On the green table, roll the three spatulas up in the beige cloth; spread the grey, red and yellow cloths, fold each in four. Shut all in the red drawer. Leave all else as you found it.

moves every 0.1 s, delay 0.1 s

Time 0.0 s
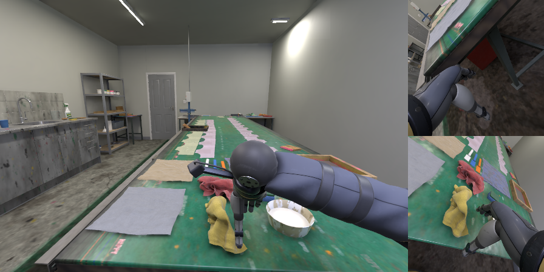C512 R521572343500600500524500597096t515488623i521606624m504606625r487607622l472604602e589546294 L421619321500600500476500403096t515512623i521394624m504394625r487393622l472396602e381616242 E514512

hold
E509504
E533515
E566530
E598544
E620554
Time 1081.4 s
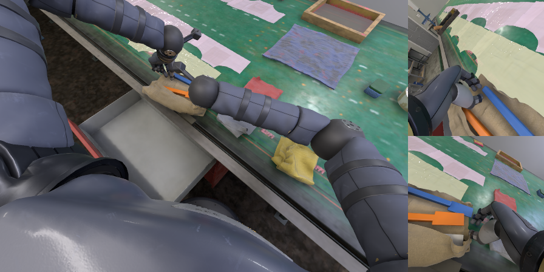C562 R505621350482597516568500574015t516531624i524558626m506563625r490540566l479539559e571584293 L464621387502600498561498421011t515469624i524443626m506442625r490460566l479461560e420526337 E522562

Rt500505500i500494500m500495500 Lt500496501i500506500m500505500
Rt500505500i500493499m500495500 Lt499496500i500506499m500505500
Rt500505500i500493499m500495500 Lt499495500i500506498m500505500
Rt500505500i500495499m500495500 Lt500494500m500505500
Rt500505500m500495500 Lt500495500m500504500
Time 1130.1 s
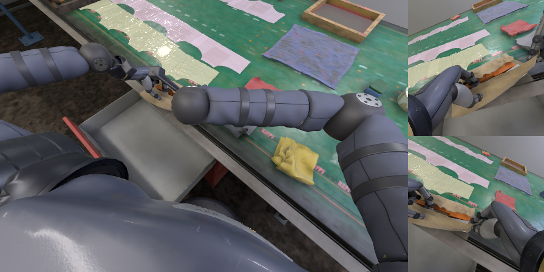C562 R493608335473594520560500580000t515546623i527550626m503543624r490543556l478542551e570569298 L460618358526595482443500418013t515467624i524440625m506439625r490460566l478461560e374553298 E522562

hold
L499500501500500501500
L497500502501500502500
L496501503502500503500
L495501503502500503500
L495500503502500503500
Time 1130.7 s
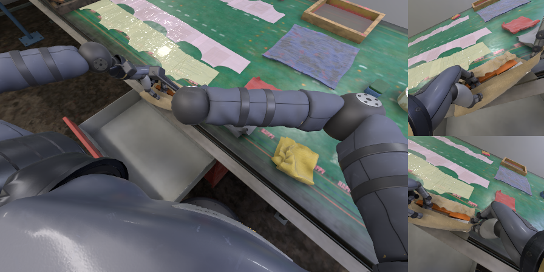C562 R493608335473594520560500580000t515546623i527550626m503543624r490543556l478542551e571569298 L459618359522596484443499418013t515467624i524440625m506439625r490460566l478461560e374553298 E522562

L495500504503500503500
L495501504503500503500
L495501504502500503500
L494501504501500503500
L494500504502500502500
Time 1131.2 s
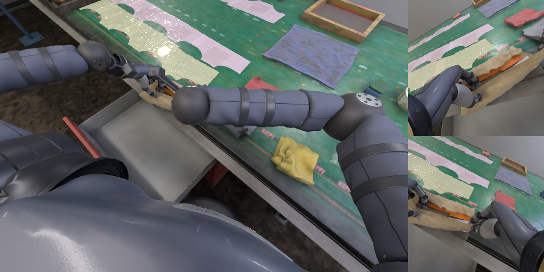C562 R493608335473594520560500580000t515546623i527550626m503543624r490543556l478542551e571569298 L456619362517598488443500418013t515467624i524440625m506439625r490460566l478461560e374553297 E522562

L495500504502500502500
L495501504501500502500
L496501503501500502500
L497500502
hold
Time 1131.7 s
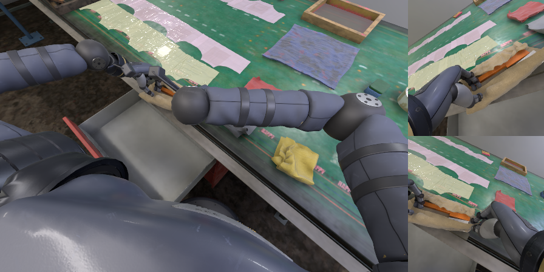C562 R493608335473594520560500580000t515546623i527550626m503543624r490543556l478542551e570569298 L453619364513599491443500418013t515467624i524440625m506439625r490460566l478461560e373554297 E522562

hold
L500500500
hold
L500500500501500501500t500504500i500496500m500496500
L499500501502500500500
L498501501504499499500
